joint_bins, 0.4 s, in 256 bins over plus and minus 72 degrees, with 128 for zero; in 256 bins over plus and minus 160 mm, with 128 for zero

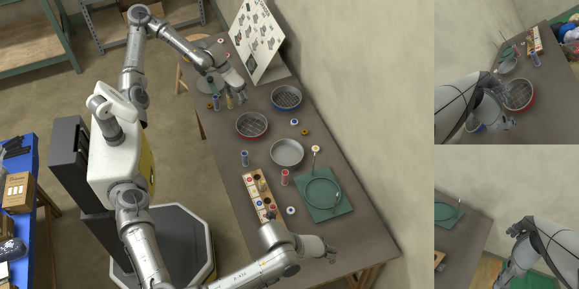R joints 75 93 -59 90 -87 66 -163, 622 -450 303, 0 0 -100, 100 0 0, 104, tips 9 -10 133, 25 112 135, 7 113 135, -11 113 131. L joints 39 103 -48 135 92 -36 0, 491 354 133, 1 -1 -100, -69 72 -1, 43, tips 14 -22 134, 26 -80 135, 7 -80 135, -11 -43 71. Torso joints 650. Base. Camera 428 -920 1597, -2 58 -81, 99 -10 -10

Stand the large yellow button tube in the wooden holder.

128 128 128 128 128 128 128 255 128 128 128 128 128 128 128 128 128 128 128 128 123 138 128 115 171 127 71 104 128 128 128 128 128 128 128 128 128 128 128 128 128 128 128 128
